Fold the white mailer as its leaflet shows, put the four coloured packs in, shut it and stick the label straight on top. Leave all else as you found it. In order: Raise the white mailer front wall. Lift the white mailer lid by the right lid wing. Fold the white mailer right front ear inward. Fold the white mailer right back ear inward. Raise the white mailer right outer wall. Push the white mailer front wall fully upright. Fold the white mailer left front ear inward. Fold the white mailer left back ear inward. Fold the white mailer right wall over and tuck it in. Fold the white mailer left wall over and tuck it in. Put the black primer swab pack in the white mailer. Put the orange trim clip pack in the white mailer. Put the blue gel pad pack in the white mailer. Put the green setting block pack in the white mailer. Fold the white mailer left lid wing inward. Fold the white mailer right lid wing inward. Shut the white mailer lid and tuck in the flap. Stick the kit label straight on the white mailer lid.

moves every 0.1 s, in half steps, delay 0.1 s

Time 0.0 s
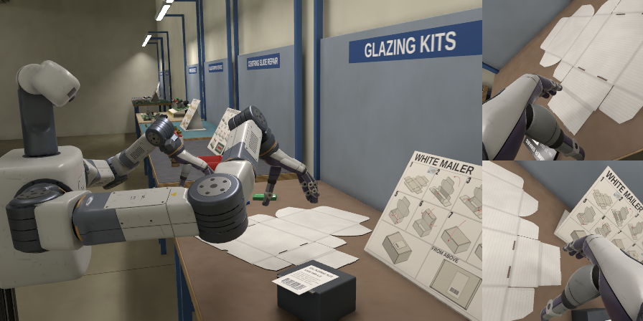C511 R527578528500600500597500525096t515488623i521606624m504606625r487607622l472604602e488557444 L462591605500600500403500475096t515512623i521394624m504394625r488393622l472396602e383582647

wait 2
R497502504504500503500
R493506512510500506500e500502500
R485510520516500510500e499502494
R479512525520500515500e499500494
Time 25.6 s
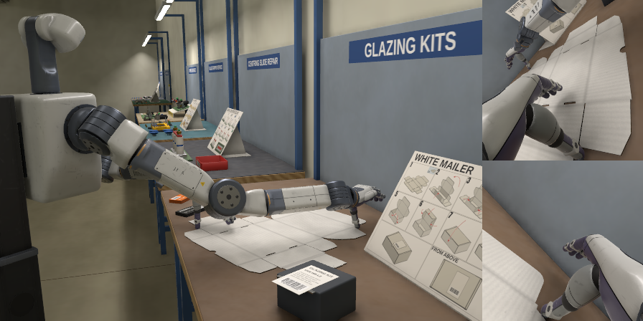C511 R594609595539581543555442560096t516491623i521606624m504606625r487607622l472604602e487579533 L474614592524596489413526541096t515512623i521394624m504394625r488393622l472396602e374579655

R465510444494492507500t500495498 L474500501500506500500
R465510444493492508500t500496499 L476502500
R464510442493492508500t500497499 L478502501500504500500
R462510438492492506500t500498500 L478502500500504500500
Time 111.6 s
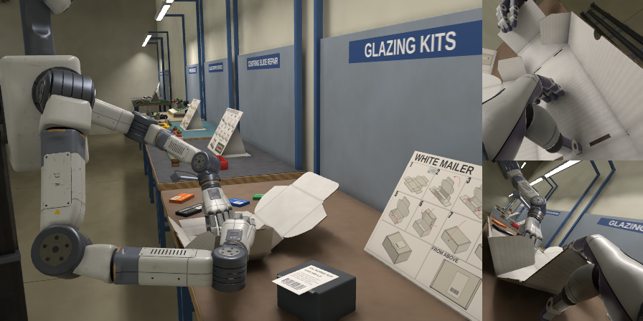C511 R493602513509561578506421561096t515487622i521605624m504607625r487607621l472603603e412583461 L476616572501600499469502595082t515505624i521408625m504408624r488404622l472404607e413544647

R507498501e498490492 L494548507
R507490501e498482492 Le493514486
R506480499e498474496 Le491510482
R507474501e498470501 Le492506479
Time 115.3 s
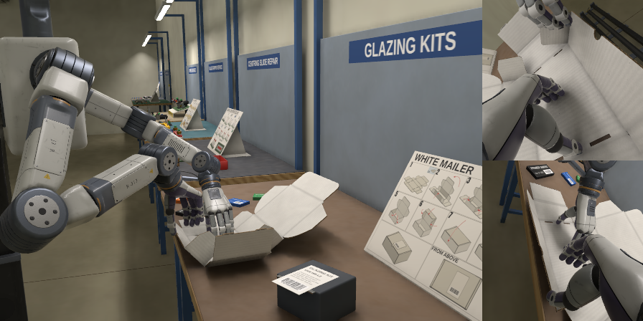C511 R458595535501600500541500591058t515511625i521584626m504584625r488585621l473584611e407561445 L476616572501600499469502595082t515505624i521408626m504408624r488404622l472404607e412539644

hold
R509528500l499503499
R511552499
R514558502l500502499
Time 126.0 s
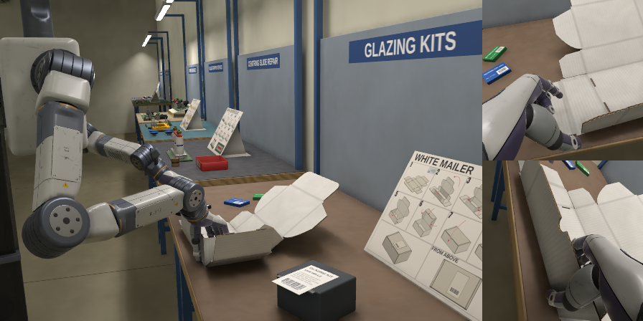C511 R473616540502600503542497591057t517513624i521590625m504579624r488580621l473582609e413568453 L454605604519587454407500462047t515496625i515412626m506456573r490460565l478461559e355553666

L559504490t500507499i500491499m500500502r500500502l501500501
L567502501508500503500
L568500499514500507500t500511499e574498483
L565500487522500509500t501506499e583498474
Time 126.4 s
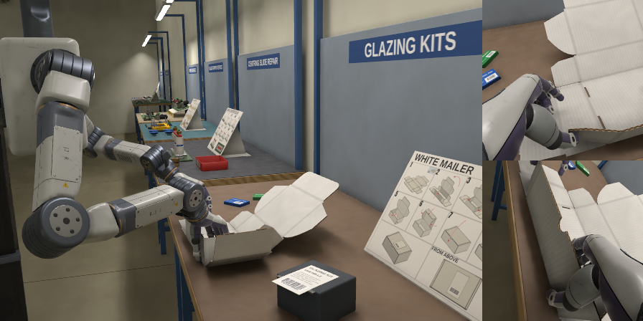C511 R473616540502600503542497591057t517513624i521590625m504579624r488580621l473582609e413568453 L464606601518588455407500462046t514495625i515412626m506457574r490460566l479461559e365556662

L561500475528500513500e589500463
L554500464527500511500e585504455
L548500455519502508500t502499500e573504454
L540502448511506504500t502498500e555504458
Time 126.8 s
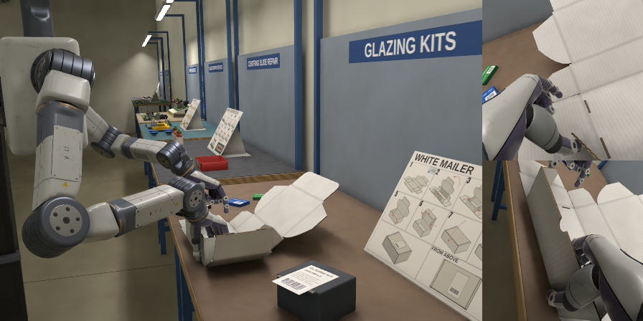C511 R473616540502600503542497591057t517513624i521590625m504579624r488580621l473582609e413568453 L476606597511595471407500463054t514501624i515409625m506456574r490460566l479461559e383556655

L530502442503508501500t502497500e542504462
L516504440500508500500e529506468
L505502440500506500500t502497501
L492502446500504500500
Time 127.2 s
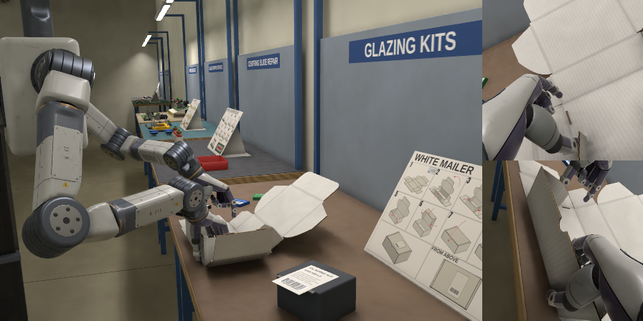C511 R473616540502600503542497591057t517513624i521590625m504579624r488580621l473582609e413568453 L481606585508597475405500468051t515499624i515409625m506456574r490460566l479461559e393557647

L481504451t502498501i500501500
L476504458
L477504465
L486502480
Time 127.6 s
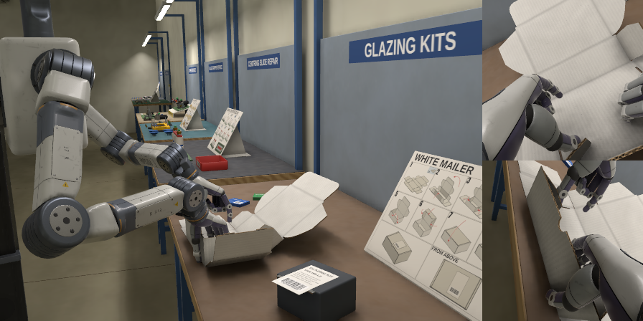C511 R473616540502600503542497591057t517513624i521590625m504579624r488580621l473582609e413568453 L477606575508597475405500470048t516496625i515409625m506456574r490460566l479461559e394560642

hold
Lt500502499
L504504500
L508504503
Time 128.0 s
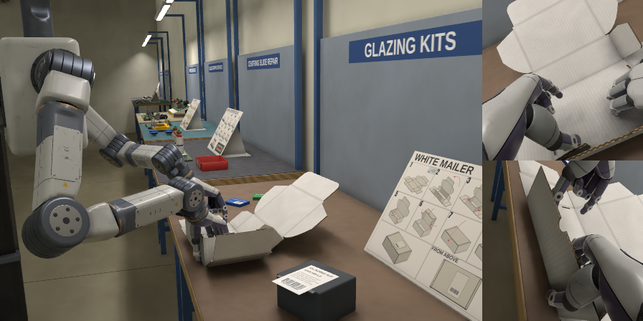C511 R473616540502600503542497591057t517513624i521590625m504579624r488580621l473582609e413568453 L474606572508596475405500469047t516495625i515409625m506456574r490460566l479461559e393561641

L518504514t499504500
L531502528
L534498539t499502500e509480520
L530490545t499501500
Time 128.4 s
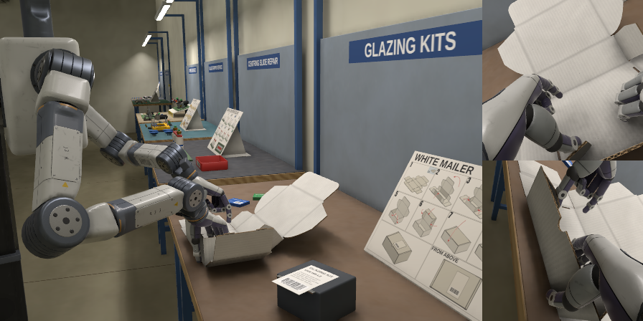C511 R473616540502600503542497591057t517513624i521590625m504579624r488580621l473582609e413568453 L478606576508597475405500469050t516498624i515409625m506456574r490460566l479461559e394560641

L522466556498502501500t499500500
L511450566494506501500
L499476587486514498500t500499500
L487516603480522496500e430464582
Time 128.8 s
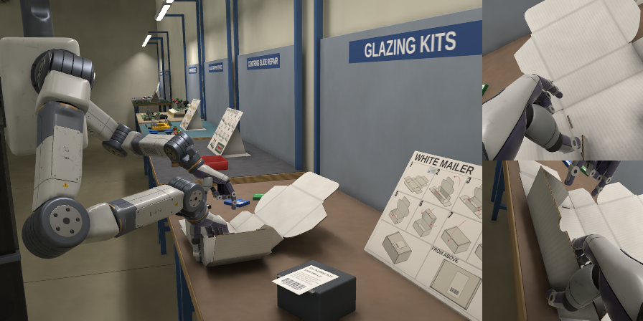C511 R473616540502600503542497591057t517513624i521590625m504579624r488580621l473582609e413568453 L481598588507596472404499473050t515498624i515409625m506456574r490460566l479461559e393554650

L481536613476524496500
L484538611476524496500
L504546598479520497500
L526552578483514497500e503488507
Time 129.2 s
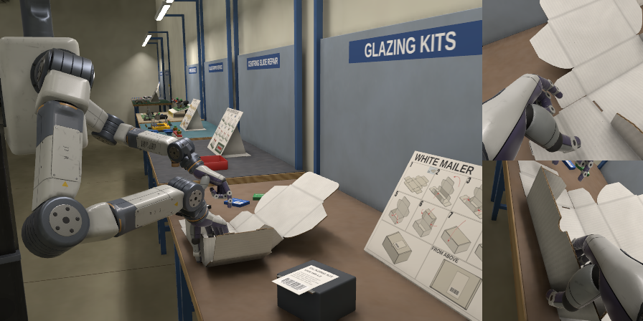C511 R473616540502600503542497591057t517513624i521590625m504579624r488580621l473582609e413567453 L477604610504590456401499490050t515497624i515409625m506456574r490460566l479461559e380546665

L550556549490508498500e529516477
L565556511496504500500
L553532477
L526502457
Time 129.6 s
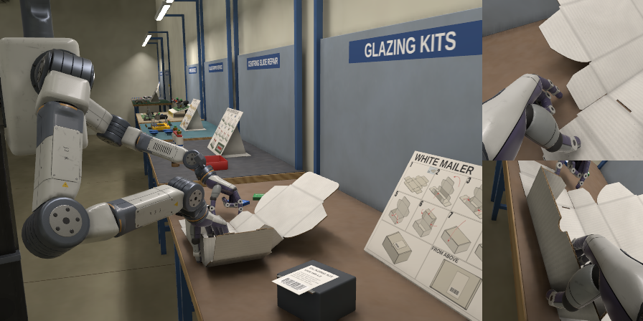C511 R473616540502600503542497591057t517513624i521590625m504579624r488580621l473582609e413568453 L487615617502586450400500495050t515497624i515409625m506456574r490460566l479461559e385547662

L496472458
R499530494 L476456467504500500500
L470452470512500501500
L477456460521500503500
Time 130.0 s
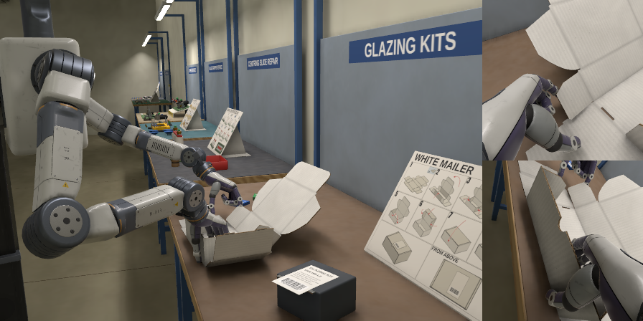C511 R473616540502600503542497591057t517512624i521590625m504579624r488580621l473582609e413568453 L484608610502588452400500495050t515497624i515409625m506456574r490460566l479461559e386546662

L485460450530500503500
L492466442534500502500
L504476438525494501500
L516486435512488501500
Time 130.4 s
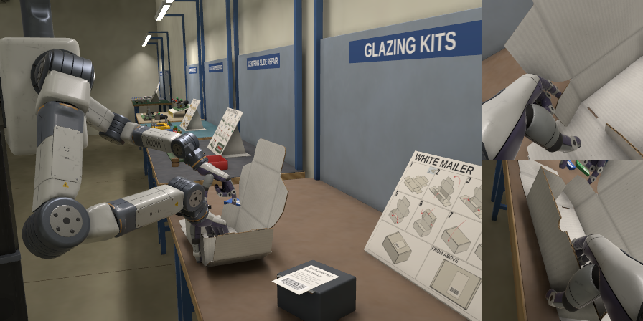C511 R473616540502600503542497591057t517512624i521590625m504579624r488580621l473582609e413568453 L480600600502596471400500494050t515497624i514409625m506456574r490460566l479461559e387545662

L526498437504478503500
L532508441501468502500e542530438
L540518450499470503500
L548526455500480500500
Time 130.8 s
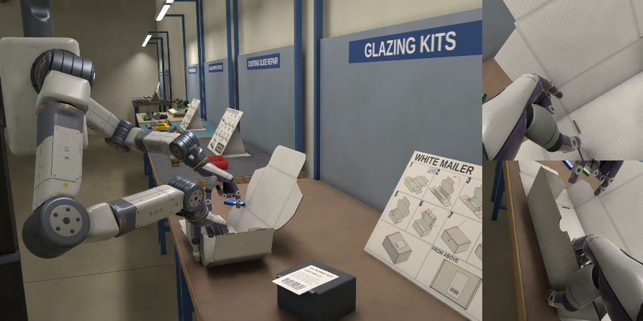C511 R473616540502600503542497591057t517513624i521590625m504579624r488580621l473582609e413568453 L485599588507597475403500476050t515497624i515409625m506456574r490460566l479461559e395551652

L545534465500490500500
L541540474
L536542483
L533542485
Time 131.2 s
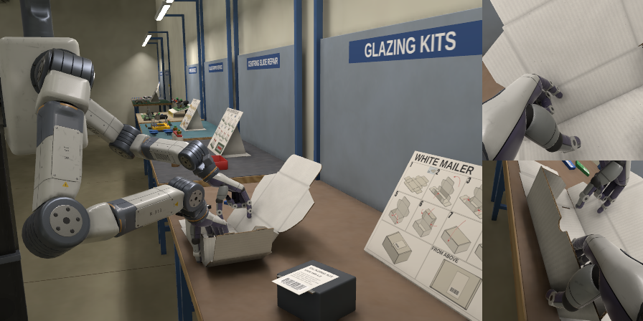C511 R473616540502600503542497591057t517513624i521590625m504579624r488580621l473582609e413568453 L493606581508596475405500469049t515497624i515410625m506456574r490460566l479461559e402554640

L517520494i500499500
L497492504
L486474513
L483470515e490488531
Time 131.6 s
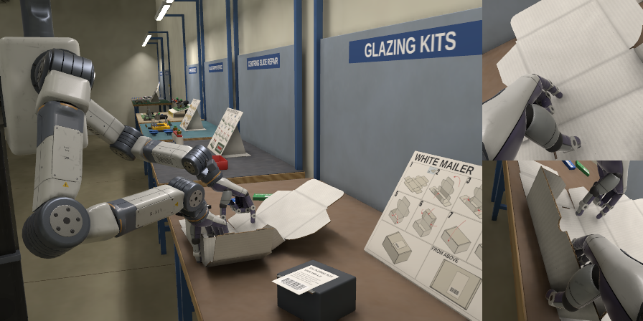C511 R473616540502600503542497591057t517513624i521590625m504579624r488580621l473582609e413567453 L495607580508596475405500469050t515497624i515409625m506456574r490460566l479461559e403555637

L479466517
L477460517
L478452519
L482446517
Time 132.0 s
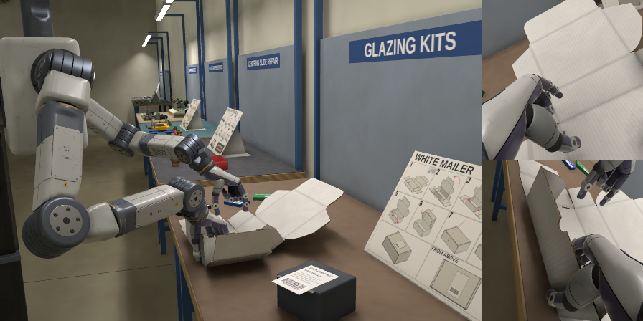C511 R473616540502600503542497591057t517513624i521590625m504579624r488580621l473582609e413568453 L489599584509596475405501469050t515497624i515409625m506456574r490460566l479461559e400553644

L488460512
L498484505
hold
hold
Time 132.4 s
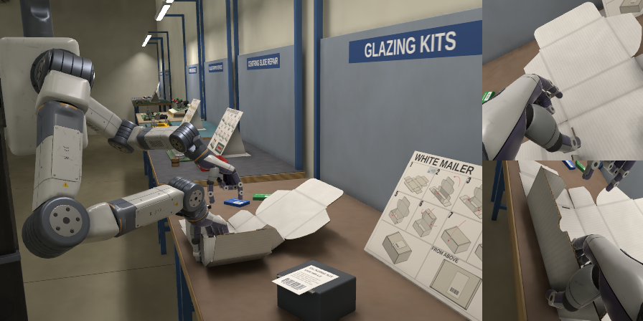C511 R473616540502600503542497591057t517512624i521590625m504579624r488580621l473582609e413568453 L486591586508596475405500469050t515497624i515409625m506456574r490460566l479461559e399551648

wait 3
L507504501
hold
hold
L505482524498502501500
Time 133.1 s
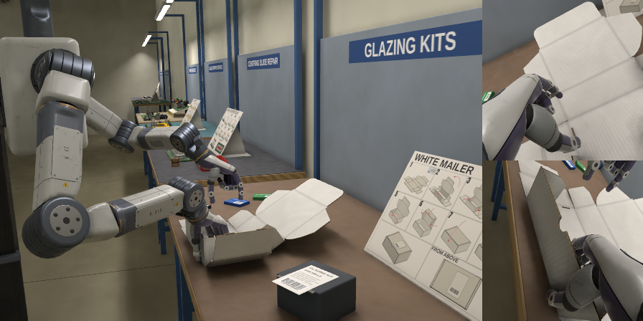C511 R473616540502600503542497591057t517512624i521590625m504579624r488580621l473582609e413568453 L486592586508596475405500469050t515497624i515409625m506456574r490460566l479461559e399551648

L503464549496504502500e488470541
L502468556488514503500
L503486547478522506500
L502500537474526506500
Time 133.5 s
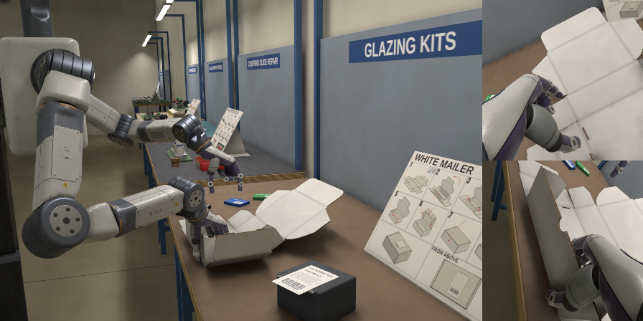C511 R473616540502600503542497591057t517513624i521590625m504579624r488580621l473582609e413568453 L486586594505595469403497476050t515497624i515409625m506456574r490460566l479461559e396546655

L503506530473526504500
L501510526473528504500
L501512526474528506500
L501512526474526506500
